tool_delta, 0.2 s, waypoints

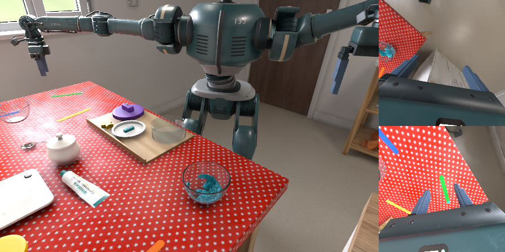R -679 318 1070, -1 100 0, -34 0 94, 58. L 375 175 460, 0 100 0, 97 0 -25, 110. Base. Camera 1196, 0 50 87, 100 0 0

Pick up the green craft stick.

R500500503500500500500 B500500500
